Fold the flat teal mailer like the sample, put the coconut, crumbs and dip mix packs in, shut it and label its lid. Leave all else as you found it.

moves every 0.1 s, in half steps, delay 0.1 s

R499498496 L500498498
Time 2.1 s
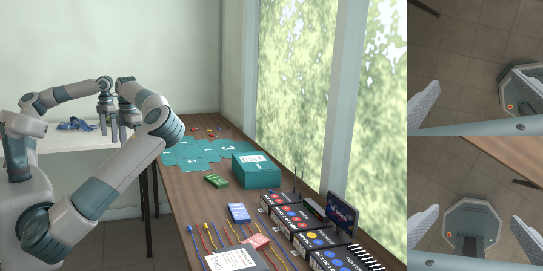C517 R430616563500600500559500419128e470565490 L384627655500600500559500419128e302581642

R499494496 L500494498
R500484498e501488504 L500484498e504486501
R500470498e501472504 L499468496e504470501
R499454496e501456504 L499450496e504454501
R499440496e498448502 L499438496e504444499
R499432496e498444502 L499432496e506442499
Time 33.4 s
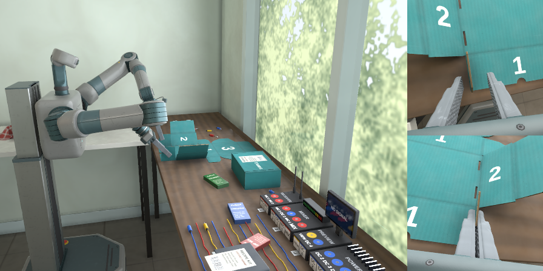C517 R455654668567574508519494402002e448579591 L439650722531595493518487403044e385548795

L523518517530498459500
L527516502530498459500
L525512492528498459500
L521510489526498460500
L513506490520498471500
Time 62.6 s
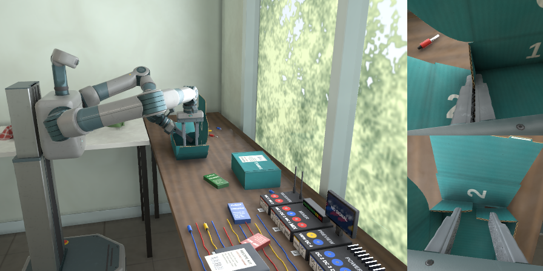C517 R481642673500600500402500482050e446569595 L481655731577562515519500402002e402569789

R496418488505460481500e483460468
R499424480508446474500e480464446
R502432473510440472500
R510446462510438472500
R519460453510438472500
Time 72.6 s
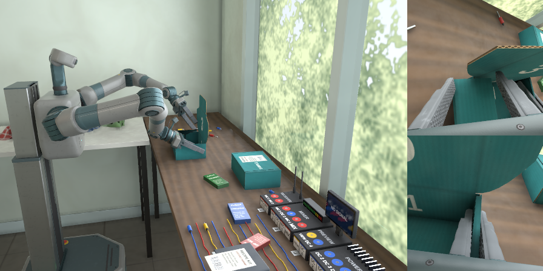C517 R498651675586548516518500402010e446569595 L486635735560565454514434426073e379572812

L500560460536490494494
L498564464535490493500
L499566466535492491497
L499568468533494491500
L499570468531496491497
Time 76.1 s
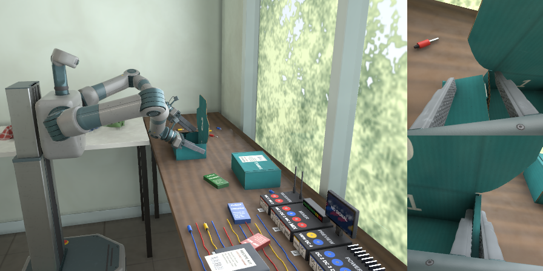C517 R498651675586549516519500402010e446569595 L484644737577561481517452414070e381576812

L508496444484506504496
L505500453
hold
hold
hold
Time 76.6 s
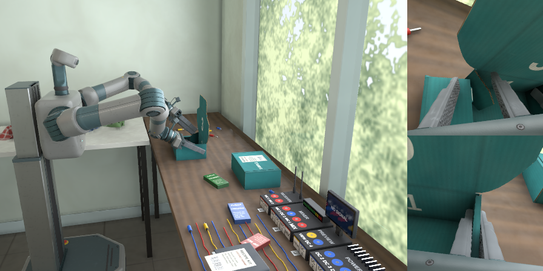C517 R498652675586549516518500402010e446569595 L486642730575560472516442420057e383578811

L500504488
hold
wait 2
L493474505490504502500
L485446523482506501514e455468523
L480424542476506502500
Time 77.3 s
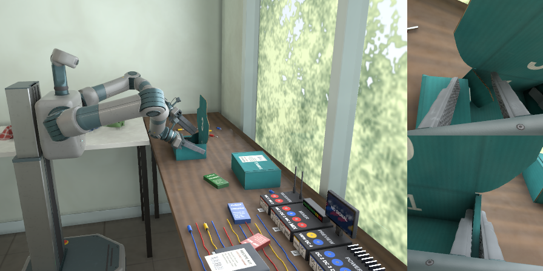C517 R498652675586549516518500402010e446569595 L486642729575560470516441421056e382578811

L478420554472504500518
L480436564470504501500
L483460571469504499517
L486500567471504498500e441524537
L489532556477502495500e459558535
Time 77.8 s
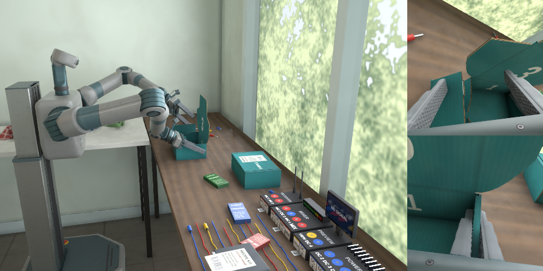C517 R498652675586549516519500402010e446569595 L482629740573553457514427433106e367571819

L491538536485500496500e476560526
L495524517491500497500e492536511
Le502516502
hold
hold
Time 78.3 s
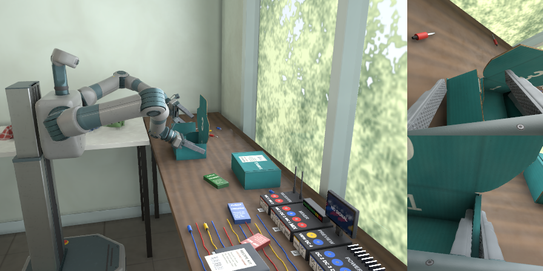C517 R498652676586549516519500402010e446569595 L481634748573547451512420442106e361579824

hold
L505524493509502503504e517514495
L510548488517504505500e535522489
L512562476517506507500
L513556466513506506500
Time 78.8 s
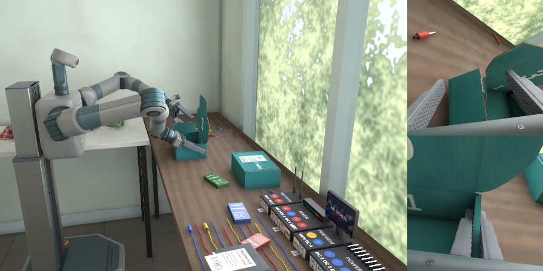C517 R498652676586549516519500402010e446569595 L481637747572549452512422439110e363580823

L513540455507504505500
L513522451503504504500
L511490454
L508464458
L508450458
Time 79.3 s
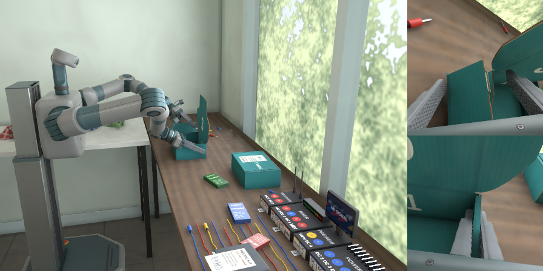C517 R498652676586549516519500402009e446569596 L484645740569554452513426434110e371584820

L507452454e525474480
L507466452
L509478454502498498494
L508496460504496497500
L507512467510494496488
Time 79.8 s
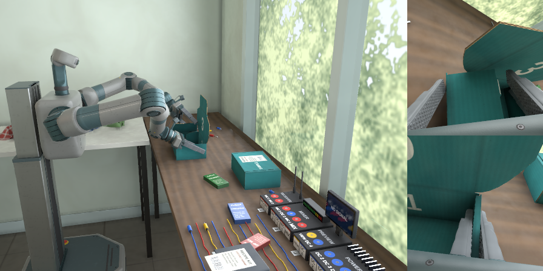C517 R498652675586549516519500402009e446569595 L486637731569555452513426434104e376580816

L503526479522494499500
L500534486530494499500
L500534488526496500490
L500528490512500500490
L500516484500502502490
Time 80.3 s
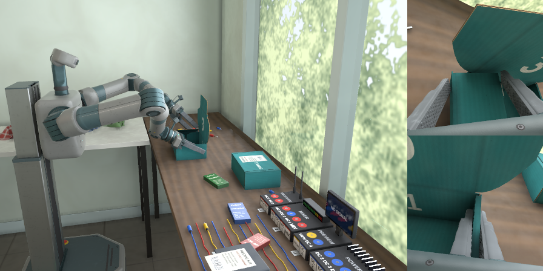C517 R498652675586549516518500402010e446569595 L487640729572560466515439422090e382581813

L500512486494502501490
L499508482490502502490
L499506480488502500490
L501504478488502500490
L501504478488502500490
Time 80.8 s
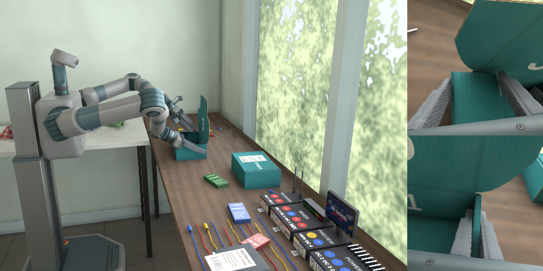C517 R498652674586549516518500402010e446569595 L487641730572562470516443419082e383581812

L501502478486502500490
hold
hold
hold
L499504482488504500492
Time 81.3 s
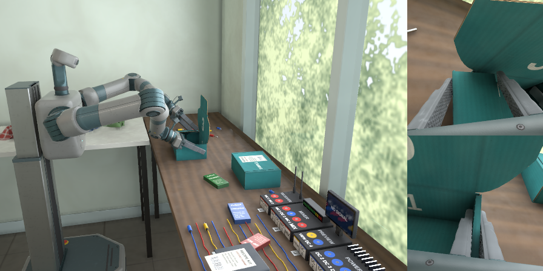C517 R498652674586549516518500402010e446569595 L487641730572562470516443419078e383581811

hold
L499504480488502500504
hold
L501498478482504501500
L502490473472506500513
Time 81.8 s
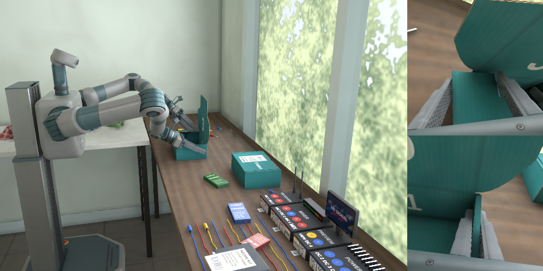C517 R498652674586549516518500402010e446569595 L487641730572562470516443419077e383581811

L502484471464508500500e486520514
L502478488461506498513
L500478488467506499500
L499486496480502499500
hold
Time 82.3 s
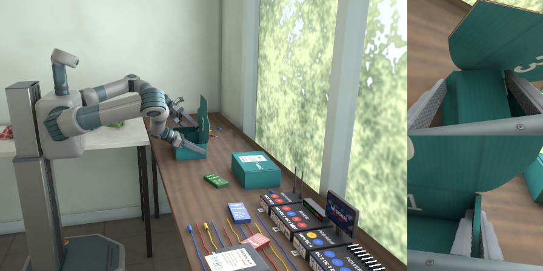C517 R498652675586549516518500402010e446569595 L487639726571555456513429431105e380584814

hold
hold
hold
L499490492
L500482490500500500515
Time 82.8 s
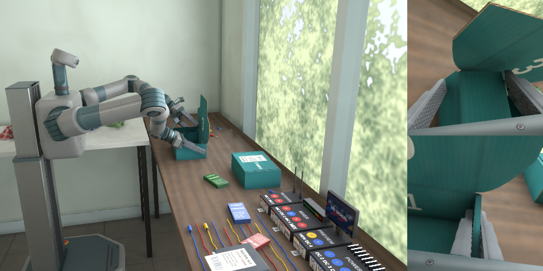C517 R498652675586549516518501402010e446569595 L487638726571553454512426434105e379584815

L499472496496500499500
L497470507493500497489
L496484515493500497500
L497504517496500499460
L498526510506500501476
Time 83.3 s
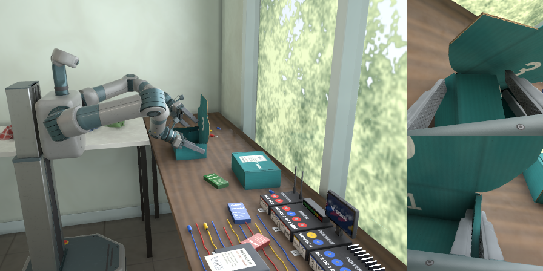C517 R498652675586549516518501402010e446569595 L487634726571552452512424436102e378583815

L498540502520498501488
L499542494545494501500e547486464
L500538488561492501494e563464448
L500524490553492500500e557464451
hold
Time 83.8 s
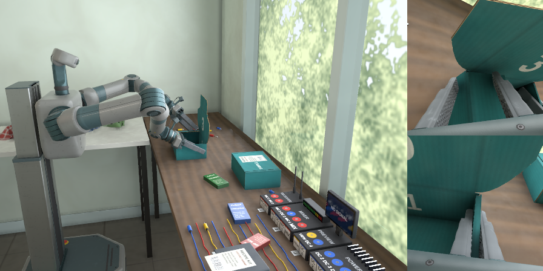C517 R498652675586549516518500402010e446569596 L487641728572560464514438423062e382582812

hold
hold
hold
hold
L499506496516498500500
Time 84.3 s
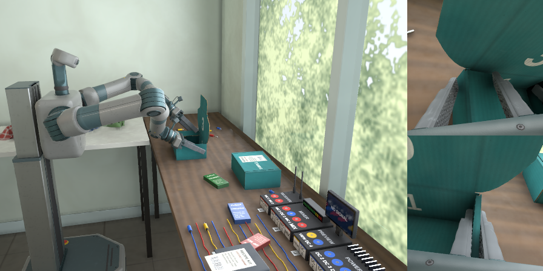C517 R498652675586549516518500402010e446569596 L487642727573564475515449415062e386579808

L499512494532498499500
L499518492544496497500
L499520492548496497497
L499522494550496494500e560474430
L499522494550496494497
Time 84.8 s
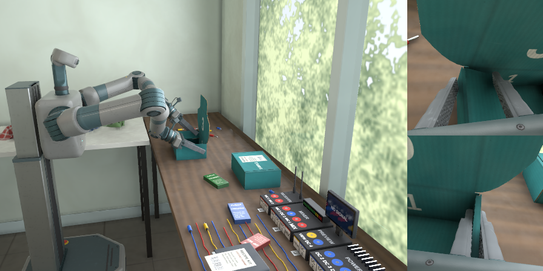C517 R498652675586549516518500402010e446569596 L487645726574567489516467407059e393576802

L499522496549496492500
L497524496545496493500
L496530503534498495500
L496536511518500497490
L497534517506500499489
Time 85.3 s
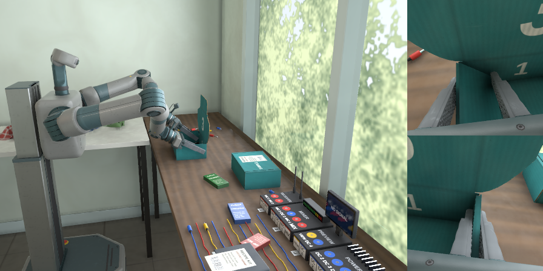C517 R498652675586549516518500402010e446569596 L487650726577562513518498402057e404573788

L495530517500500500490
L495514521500500500485e494508511
L493504521
L497498517
L498496512
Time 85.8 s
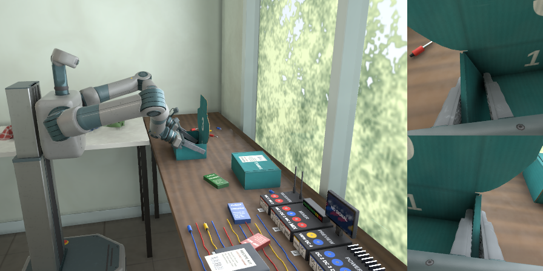C517 R498652675586549516518500402010e446569596 L486655729577562514518500402031e403576790

hold
L498496502500500500478
hold
L497498496500500500500
hold
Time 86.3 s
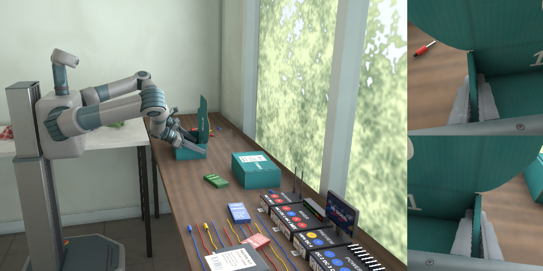C517 R498652675586549516518500402010e446569595 L486655731577562514518500402009e402576791

hold
L497498496500500500496
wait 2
L506500499504500485500
L512504500507500469500
L518506501509500454500e519570493
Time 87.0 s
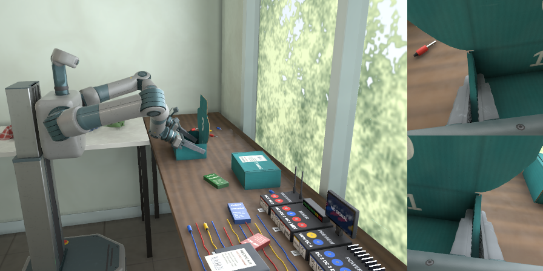C517 R498651675586549516518500402010e446569596 L486655731578561514518500402009e402576791

L520510501512500446500
L520514501511500452509
hold
hold
hold
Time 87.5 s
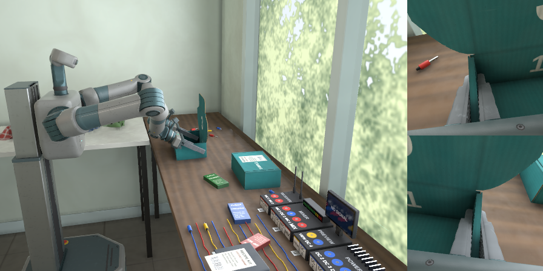C517 R498651674586549514517500401010e446569596 L489651731587546515516500401010e403581791

hold
R497502509502496498500 L499538506505496481500
R497500509
hold
hold
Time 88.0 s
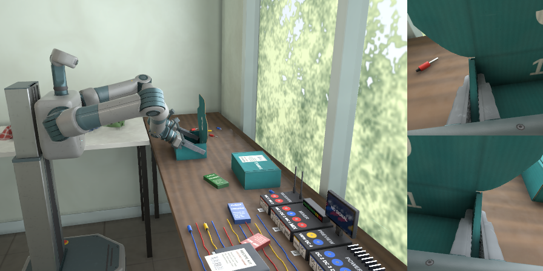C517 R498652674585550514516500401010e446569596 L490651731588545514516500401010e403581791

L499530504504496487514
R498498510501496496514 L498520502503498491500
L498510500503498493500
R495494505 L498490498503498493500
R480464499 L483456497e498480498
R463430494 L465424493e488458504
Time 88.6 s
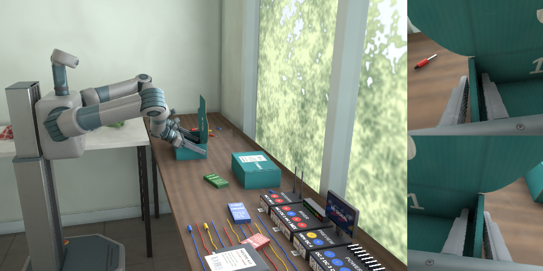C517 R498652675585550515518500402024e446569596 L489652730586549514516500401024e403580791

R446406492 L448404490503500491500e481442505
R441402485500502502540 L438404493502500498500e472438512
R444414466500510516540 L431416509498500512500e453428523
R450428441499522535540 L423430528495500531500e429416539
R457452418498532551535 L412450548491500548500e407412553
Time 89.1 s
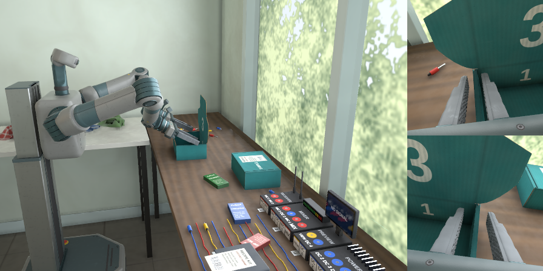C517 R489636673585551515517501401057e441556592 L480636730587548515517500401024e398569793

R460470401498538563500 L404466559489500560500
R467484392501544569500 L399478568488500569500
R474492383501548569500 L399484568487500571500
R491496366502554562500 L399484568487500573500
R509498349502558552500e479512430 L399484566485500573500
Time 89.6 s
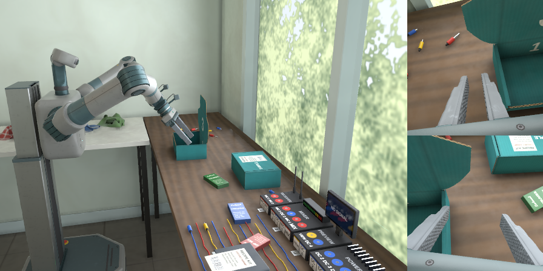C517 R482629653559581495489501401092e431545578 L461629742561578511517502401024e378553805

R527498338502560540500e482520434 L397482567485500573500
R543500333500560528500e485524440 L400480562486500569500
R555500334497558517500e493538444 L426484544490500550500
R565504334495558507500e500552447
R572506335494556501500 L483496509498500512500
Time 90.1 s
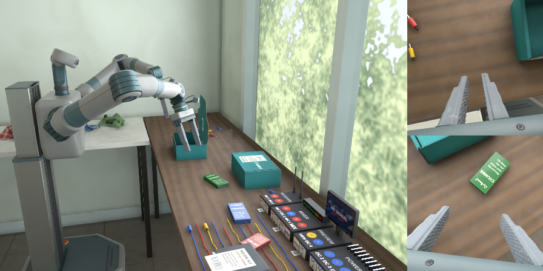C517 R488629621528594479451495413092e427548564 L442625756519598503516500401024e367551811

R578506336493554495500
R580504338491552491500e510552474
R582504339488552488500e514550484
R583506341488552488500e517546495
R585506343490552485500e524538510
